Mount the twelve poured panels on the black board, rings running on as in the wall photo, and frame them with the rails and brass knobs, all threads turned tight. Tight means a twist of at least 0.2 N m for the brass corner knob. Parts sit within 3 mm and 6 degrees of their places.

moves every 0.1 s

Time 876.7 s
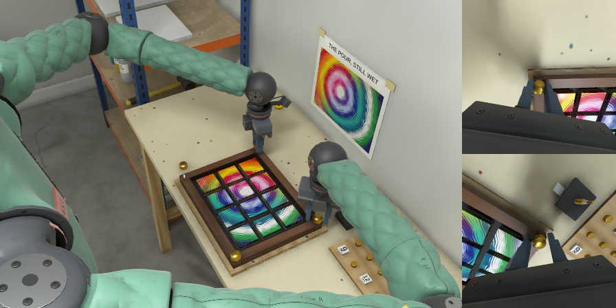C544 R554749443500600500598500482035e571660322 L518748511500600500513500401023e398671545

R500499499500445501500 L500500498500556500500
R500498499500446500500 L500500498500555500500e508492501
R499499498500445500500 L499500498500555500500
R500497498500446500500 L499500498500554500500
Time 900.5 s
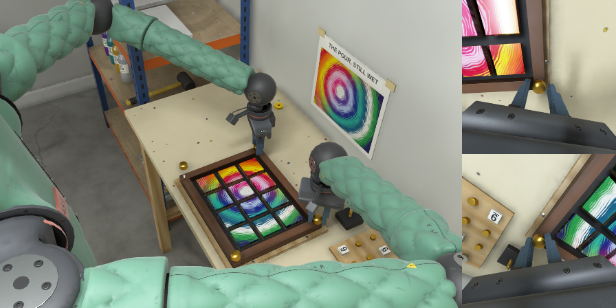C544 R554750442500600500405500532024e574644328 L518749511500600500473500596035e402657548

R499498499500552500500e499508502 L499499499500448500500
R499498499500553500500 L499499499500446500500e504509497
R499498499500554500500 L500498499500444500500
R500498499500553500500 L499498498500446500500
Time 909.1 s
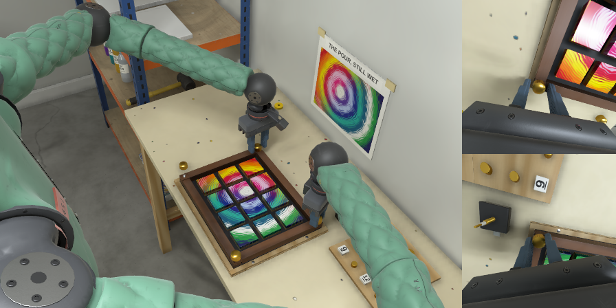C544 R554750442500600500437500422025e568673318 L518749510500600499422499438035e400665547

R500499499500506500500 L500499498500466500500
R500499499500503500500 L500497499
hold
L499499499501500500500
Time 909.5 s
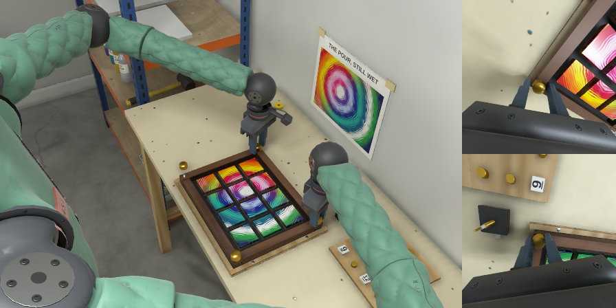C544 R554750442500600499435499424024e568673318 L518749511500600499436500423035e399666547

hold
L500498498500500500500
L500498499500500500465
hold
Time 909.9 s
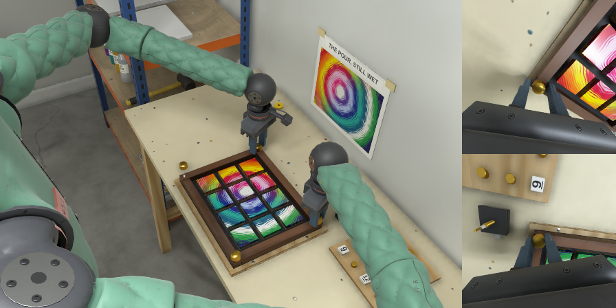C544 R554750442500600499435499424024e568673318 L518749511500600500437500423026e399666546

hold
hold
L499498499500502500500
R499499499500503500500 L499498499500519500500
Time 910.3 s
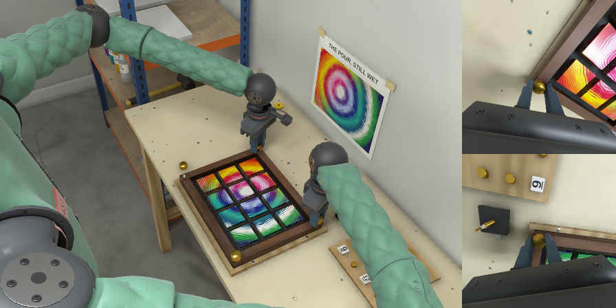C544 R554750442500600499434499425024e568673319 L518749511500600500433500425024e399666546

R499499499500507500500 L499498499500540500500
R499499499500508500500 L500498498500552500500e510493500
R500499499501507500500 L500498498500556500500
L500498498500556500500
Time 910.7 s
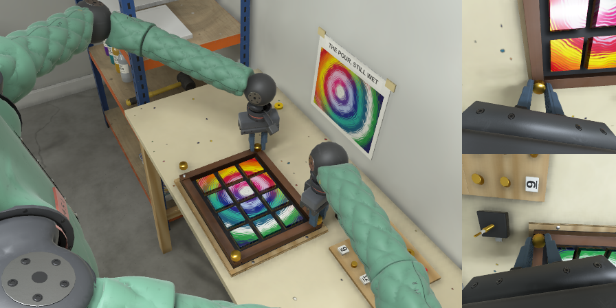C544 R554750442500600500427500432024e568674318 L518749511500600500400500491024e400663547

R500499498500502500500 L500498499500555500500e511495499
L499498499500556500500
R500499499500501499500 L499498499501557500500
L499498499501557500500e511494499
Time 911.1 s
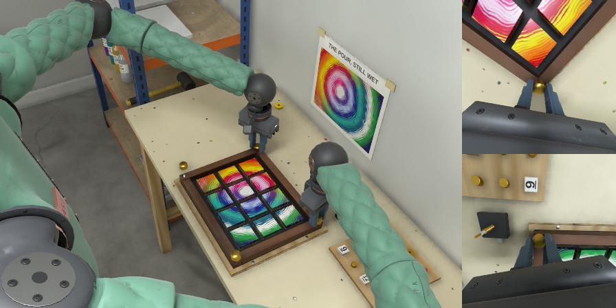C544 R554750442500600499426500433024e567674318 L518749510500600500426500567024e401660548

L500498499500556500500
L500498499500548500500
L500498499500528501500
L499498499500512501500
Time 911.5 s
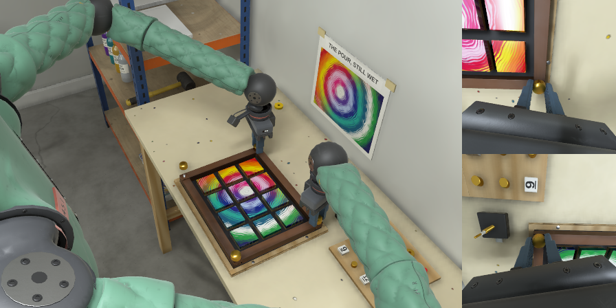C544 R554750442500600499426500433024e567674318 L518749511500600500473500596024e402657548

L499498498500504500500
hold
hold
R500499498500500500511
hold
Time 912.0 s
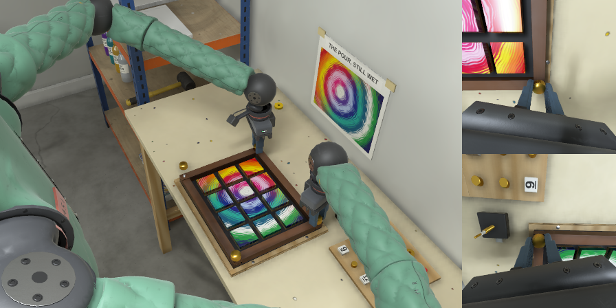C544 R554750442500600499426500433024e567674318 L518749511500600500475500597023e402657548

hold
hold
R499493499 L499498499500502500500
R499482499 L499498499500506500500
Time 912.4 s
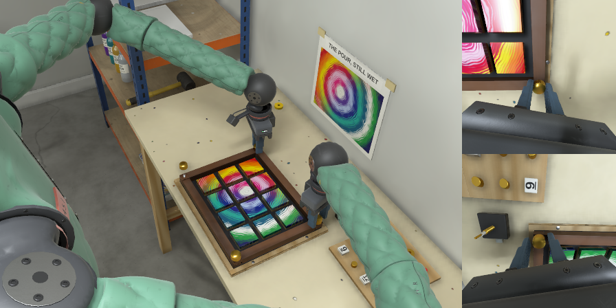C544 R554749442500600499426500433035e568674318 L518749511500600500476500597023e402657548

R498470499500497500500e504487504 L500498499501508500500e509499498
R496461497500490500500e506480503 L500498499501507500500
R495462496500480500503e506479502 L500498498500504500500
R493473495500466500500e505483502 L499498498500503500500
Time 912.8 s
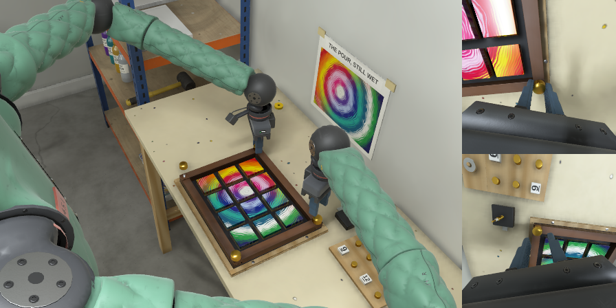C544 R553735442500600500437500422035e570666317 L518749511500600500485500599023e403656548

R493482495500454500500e504485503
R491492494500449501500e503488502
R489496493500447501500
R485499491500445500500
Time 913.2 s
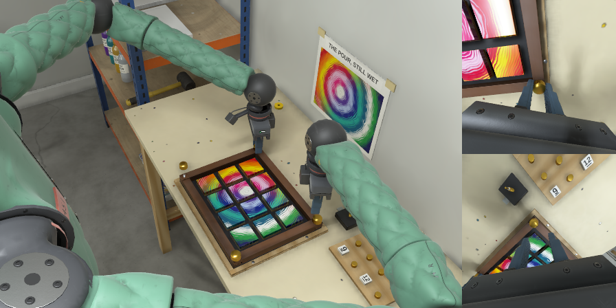C544 R549731440500600500504500400038e572659316 L518749511500600500486500599023e403656548

R482499490500446500500
R481499489500446500500
R481498490500446500500e502491501
R480498489500447500500e502490502
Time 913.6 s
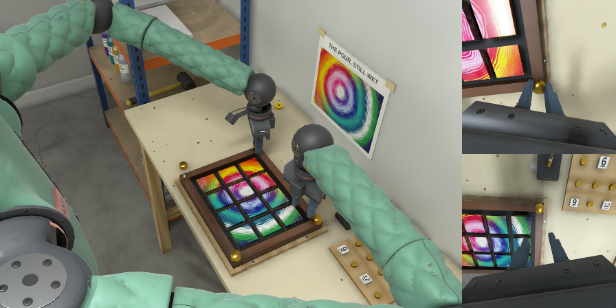C544 R542731436501600500575500434038e573656315 L518749511500600500486500599023e403656548

R479499488500446500500e502490501
R479499487500446501500
R477499487500446501500
R477499487500446500500
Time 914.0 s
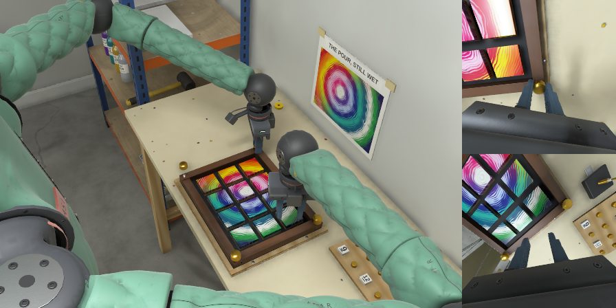C544 R532731431500600500600500508038e573651314 L518749511500600500486500599023e403656548

R478498487500446500500e501491504
R478498488500447500500e502489503
R477499487500446501500e501491504
R478499487500447500500e501492504
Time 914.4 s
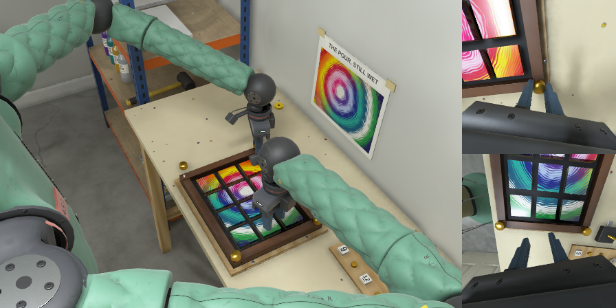C544 R523731426500600500562500578038e574646314 L518749511500600500486500599023e403656548

R478499487500447500500e501490506
R478499488499448500500
R479498489499446500500 L500498499
R480499489500446501500
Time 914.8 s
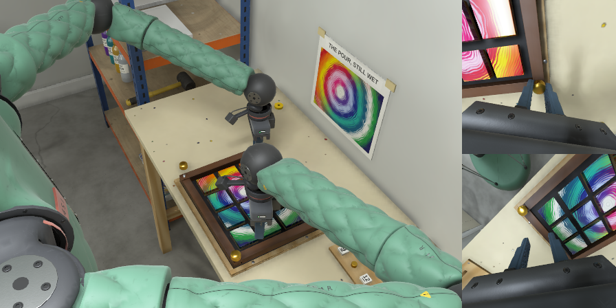C544 R514731421500600500488500599038e574642317 L518749511500600500486500599023e403656548

R481498489500446501500e501488507
R482499489500446500500e500487511
R483499491500447500500e500487512
R486499492500447500500
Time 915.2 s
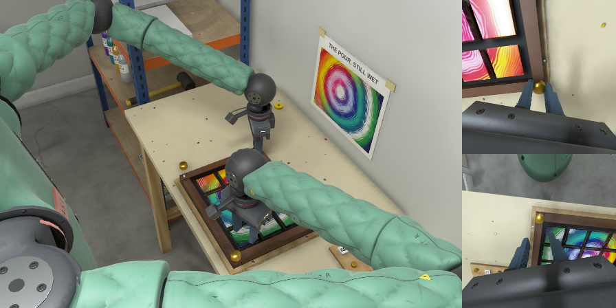C544 R506731417500600500420500561038e575636320 L518749511500600500486500599023e403656548

R489499492500447500500
R492499494500449500500
R493499495499455500500e501488510
R494500496499468500500e500490509
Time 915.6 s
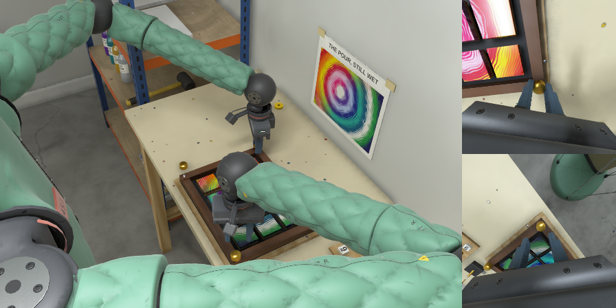C544 R502731415500600500400500490038e575630323 L518749511500600500486500599023e403656548

R495503496500480500500e501498506
R497509497e500506504
R498512498500498500500
R499510499
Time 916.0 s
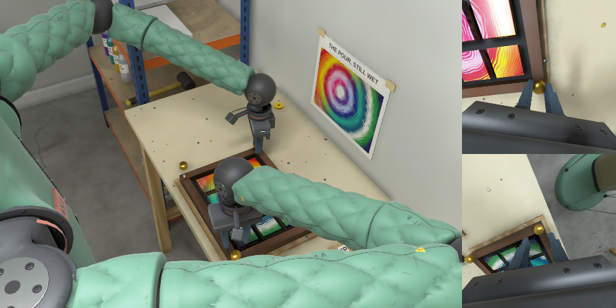C544 R501734414500600499404500472038e574631325 L518749511500600500486500599023e403656548

R500505499
R500502499
hold
hold
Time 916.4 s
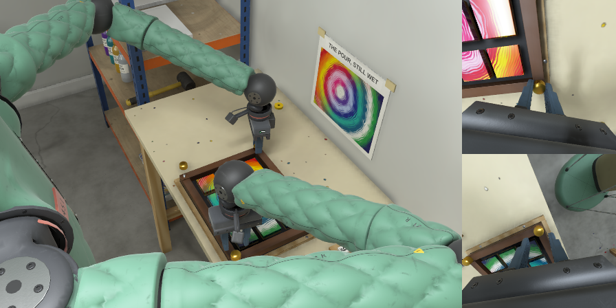C544 R501736415500600499404500472038e574632326 L518749511500600500486500599023e403656548

R500508499
R500518499
R500520499
R500517499
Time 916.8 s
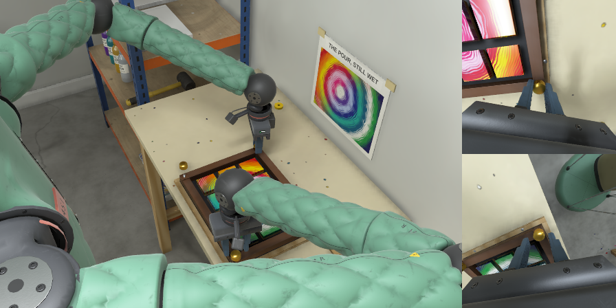C544 R501743415500600499404500472038e574636327 L518749511500600500486500599023e403656548

R500514499
R499511498
R499508498
R500505499500500500462 L500498499500500500512
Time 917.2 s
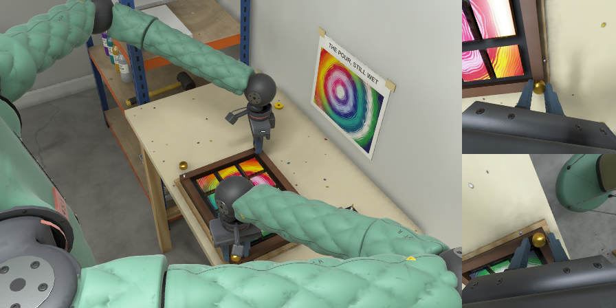C544 R501748415500600499404500473038e574640327 L518749511500600500486500599023e403656548

hold
hold
R500499499
R500499499501504500500 L499496498
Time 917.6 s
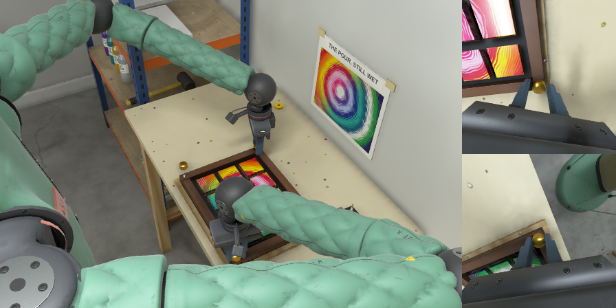C544 R501749415500600499404500473024e574640328 L518749511500600500486500599035e403656548

R500499499501524500500 L499486498
R500499499500545500500e499520489 L499474499
R500499499500555500500 L497465498500494500500
R499499499500557499500 L494464497500487500504
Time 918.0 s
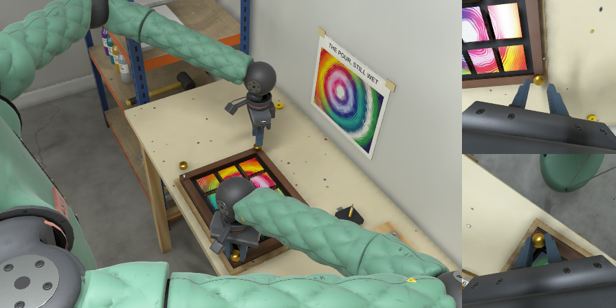C544 R501749415500600499407500536024e574647323 L517738510500600500480500598035e401653549

R499499499500558500500 L492474497500474500500e499493501
R499499499501558500500 L492487497500462500500e500499500
R499499499501558500500 L489496497500454500500e496505500
R498499499500558500500 L484498496500450500500e492508500
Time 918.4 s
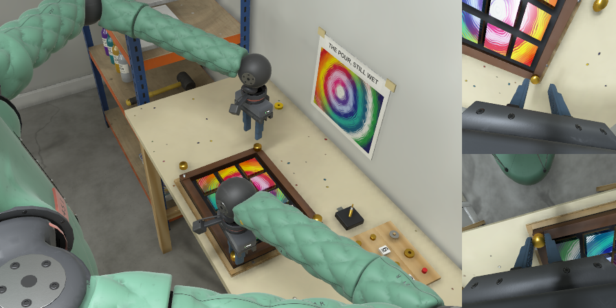C544 R501749414500600500467500594024e572659317 L513733510500600500430500572039e397651550

R498499500500557500500 L480498495500449500500e490507500
R499499500501557500500 L478499495500450500500e486506501
R499500500501557500500 L477499495500450500500e485506501
R499500500501557500500 L476499495500450501500e484506501
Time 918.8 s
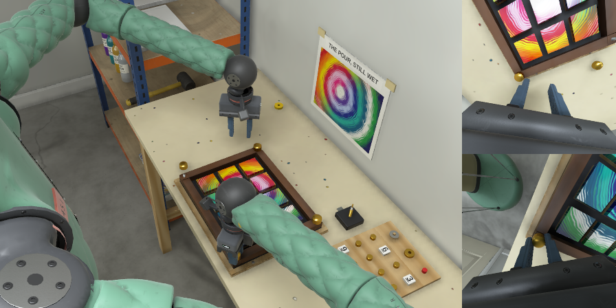C544 R501749414500600500549500587024e569670311 L504733508500600500400500504039e388653551

R499500501501557500500 L475499494500450501500e485507500
R499500501501557500500 L473499494500449500500e482505500
R499500501501557500500 L472498494500449500500
R499500501501557500500 L471499494500449500500
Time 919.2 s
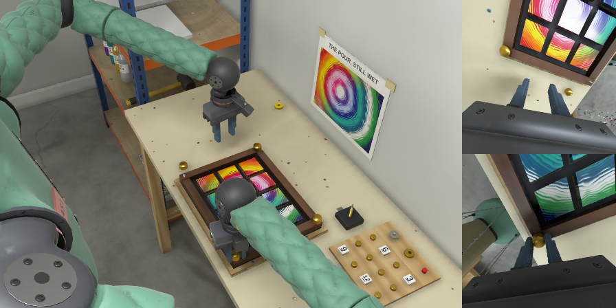C544 R501749414500600500598500521024e565681307 L492733506500600500424500435039e378654551

R500500501501558500500e488526493 L472499493500449500500
R500500501501559500500 L472499494500448500500
R500500501500559500500 L472499494499448500500e479500499
R500500500500560500500 L472499493499447500500
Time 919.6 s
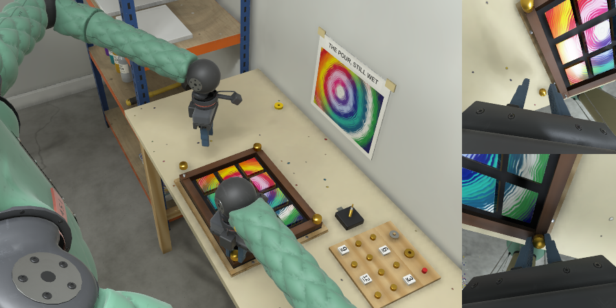C544 R501749415500600500579500438023e559692303 L480734504501600500492500400039e366655551

R500500499500560500500 L473498494500447501500
R499500499500560499500 L475498494500447501500
R499500499500560499500e481528496 L477498494500447500500e483500498
R499500499500560500500 L479499495500447500500e484499498
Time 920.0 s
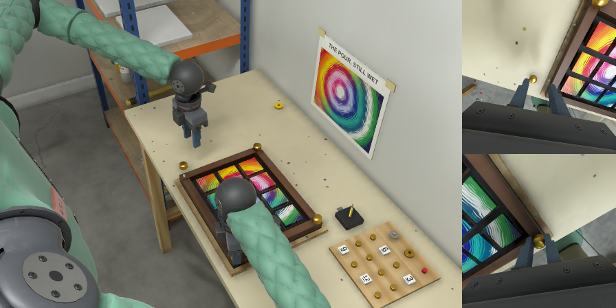C544 R501749415500600500500500400023e551705300 L469733501500600500565500424039e356654550

R499500500500552500500 L482500495500448500500e487501498
R499500500500530500500 L486502496500450500500e491503498
L490506497500455500500e496505498
R499500500500501500500 L492514498500466500500e498508498
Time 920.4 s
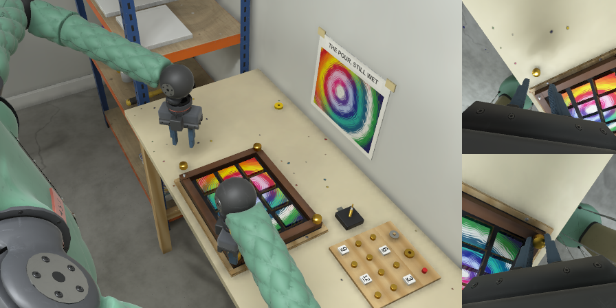C544 R501749414500600499463500407023e546712299 L464736500500600500599500484039e351655549

L493520498500480500500e500509498
L496520499500491500500e503508499
L499515499
L500510499500500500500
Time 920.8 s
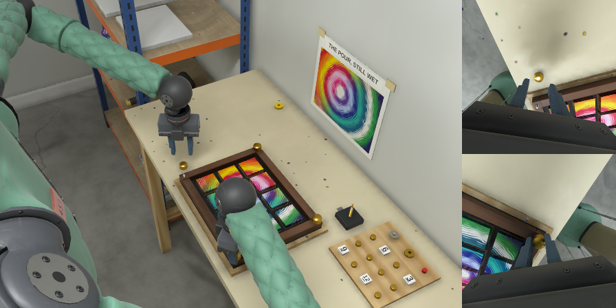C544 R501749414500600500463500407023e546712299 L463744500500600500600500496039e350657548

L500505498
hold
hold
L499508498
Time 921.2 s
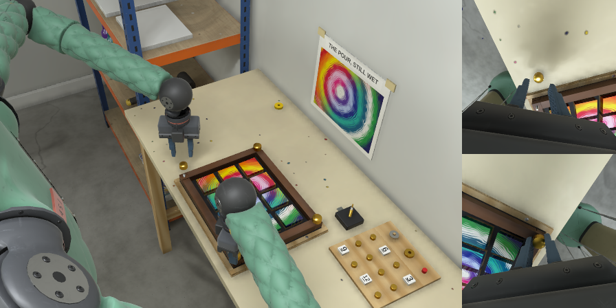C544 R501749414500600500463500407023e546712299 L463745500500600500600500496039e350658548

L499518497
L499520497
L500516498
L500513498
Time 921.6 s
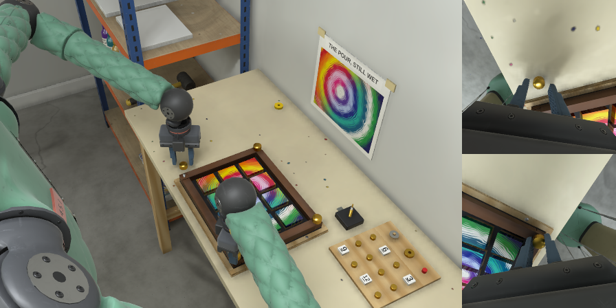C544 R501749414500600500463500407023e546712299 L463754499500600500600500496039e352662548

L500510499
L500506499
R499500500500499500512 L500504499500500500461
hold
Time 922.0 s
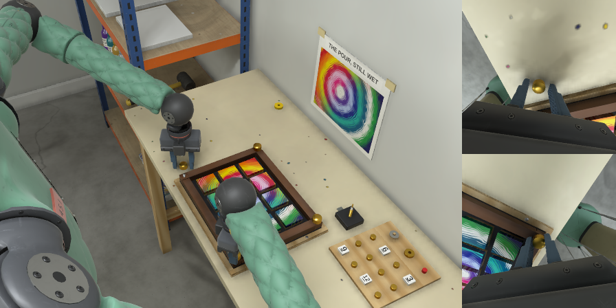C544 R501749415500600500463500407030e546712299 L463757500500600500600500496039e352663547

hold
hold
hold
hold
R500499498500496500500 L499497498
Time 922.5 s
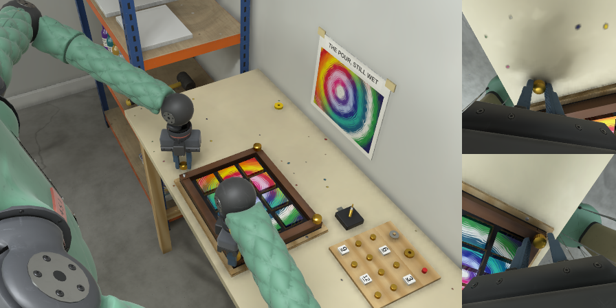C544 R501749415500600499464500407035e546712299 L463757500500600500600500496024e352663547

R500499499500475500500 L499488499
R500499499501453500500 L500477498500499500500
R500499499501442500500 L501466492500493500500e503490503
R499499498500441500500 L502459483500486500500
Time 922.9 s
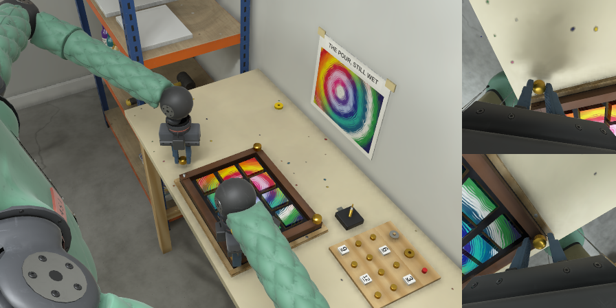C544 R501749415500600500520500402035e552704300 L463749498500600499600500500024e352660548

R499498498500440500500e520468510 L503455471501475500500
R500498499500441500500 L504459462500467500500
R500498499500439500500 L504468466500470500500
R499499499500439501500 L503481477500480500500
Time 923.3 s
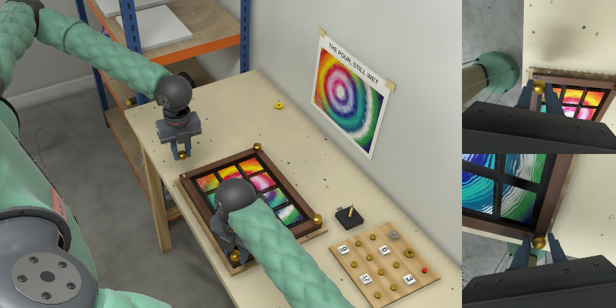C544 R501749415501600500589499455035e560691304 L465733485501600500592499540024e357660549

R499498499500442501500e514472510 L501494489500490500500
R500498499500443500500 L500501496
R499498499500443500500 L499504498
R499498499500443500500 L499504498
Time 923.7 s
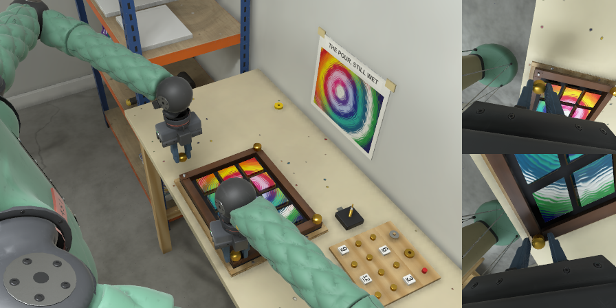C544 R501749415500600500593500538035e565680308 L465732483501600500588499548024e358662549

R500498499500442500500e511473510 L500503498
R500499498500442501500 L500503499
R500499499500444501500 L500502499
R500499499500444500500e508474514 L499502499
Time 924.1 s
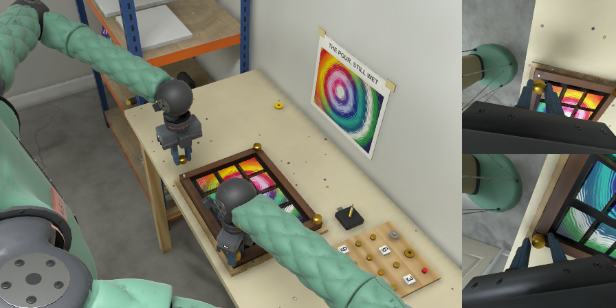C544 R501749415499600500532500595035e569669312 L465734483501600500588499548024e359662548

R499498499500443500500 L499501499
R499498499500444500500 L499501499
R500498499500443500500
R500499498500443500500e505474514 L500500498
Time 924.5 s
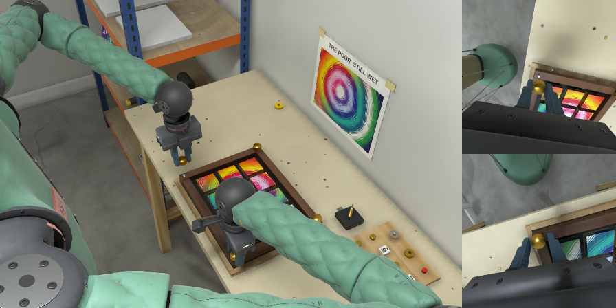C544 R501749415500600500449500586035e572658318 L465735483501600500588499548024e359663548

R499499498500444500500
R499498498500443500500
R499498499499444500500
R500498499500444500500e502472518
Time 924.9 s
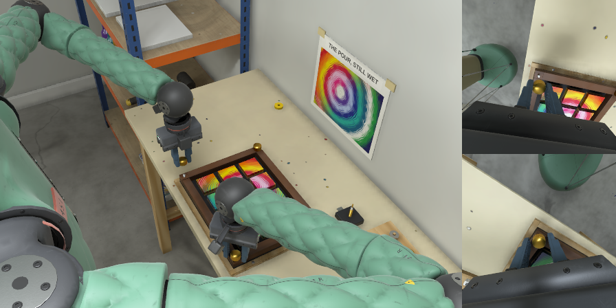C544 R501749415500600500402500519035e574647324 L465736483501600500588499548024e359663548

R500499499500450500500 L500499499
R500499499500472500500
R500499499500491500500
hold
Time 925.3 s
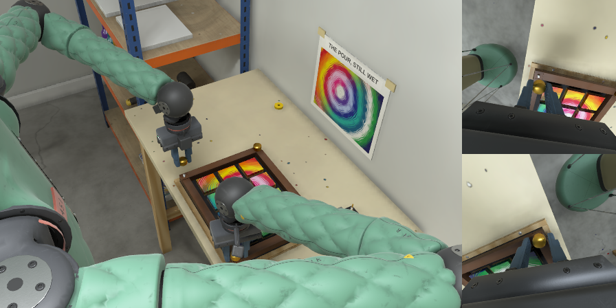C544 R501749415500600500404500472035e574640328 L465736483501600500588499548024e359663548

hold
L499498499
hold
hold
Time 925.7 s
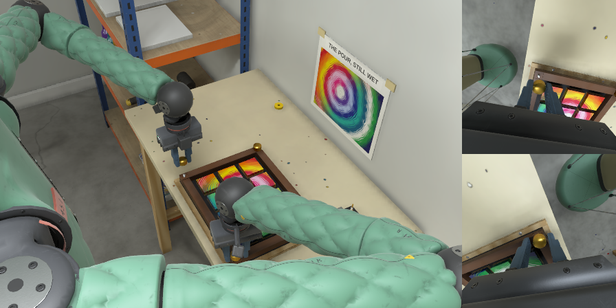C544 R501749415500600500404500473035e574640328 L465736483501600500588499548024e359663548

hold
L500508498
L500518498
L499520499e505506499
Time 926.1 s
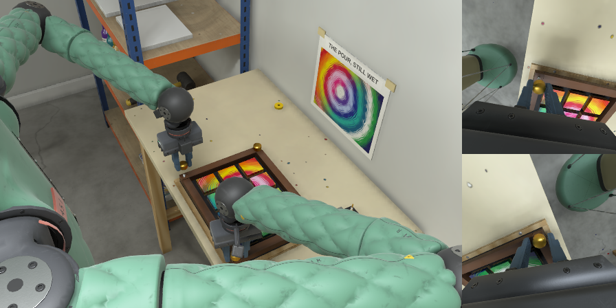C544 R501749415500600500404500473035e574640328 L465741483500600500588500548024e359665548

L499518499500500500500
L500513499
L499508498
L499503499
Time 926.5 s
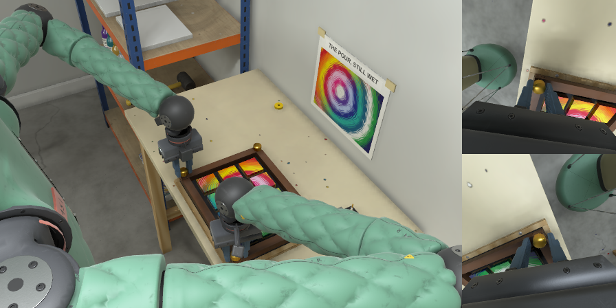C544 R501749415500600500404500473035e574640328 L465747483500600500588500548024e360666548

L499501500
L500501500
hold
L501500499
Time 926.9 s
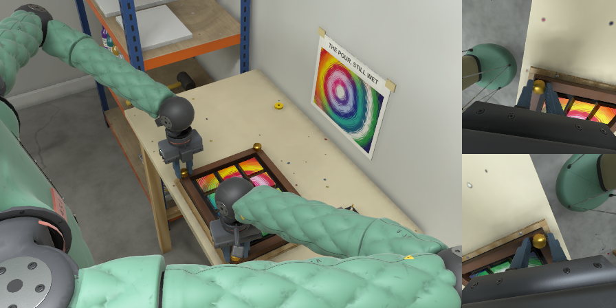C544 R501749415500600500404500473035e574640328 L465747483500600500588500548024e360667547

L501498498
L500498497
L499498497
hold
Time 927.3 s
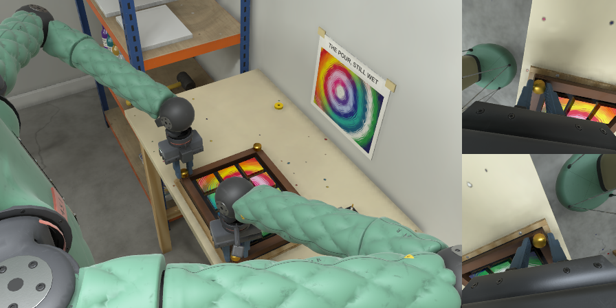C544 R501749415500600500404500473035e574640328 L465747483500600500588500548024e360667547

L498499499
hold
L498499500
L499499500
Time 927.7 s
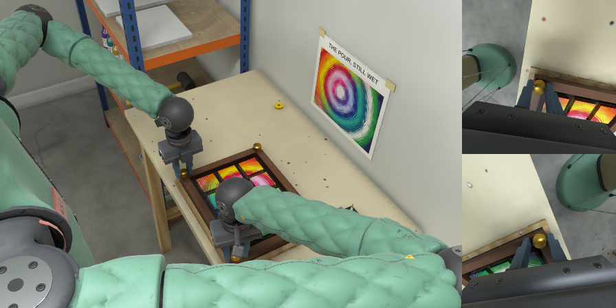C544 R501749415500600500404500473035e574640328 L465748483501600500588499548024e359667547

R499499498500500500465 L500499499
hold
hold
L500499499
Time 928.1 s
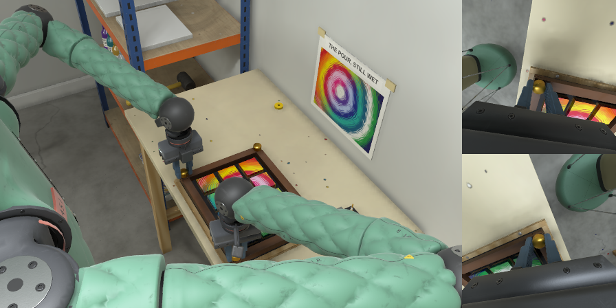C544 R501749415500600500404500473023e574640328 L465748483500600500588500548024e360667547

R500499499500504500500
R500499499500523500500
R500499499500544500500
R500499499500555500500
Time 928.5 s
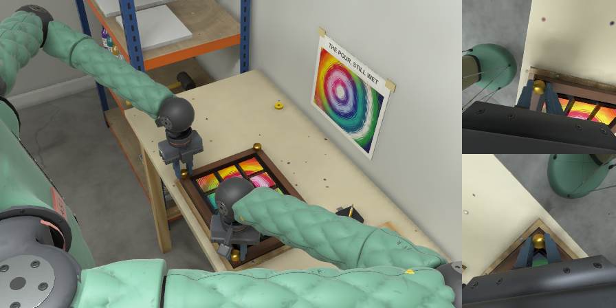C544 R501749415500600499401500516023e574645325 L465748483500600500588500548024e360667547

R500499499500557500500
R500499499500558500500e497526486
R500499499500557500500
R500499500500556499500
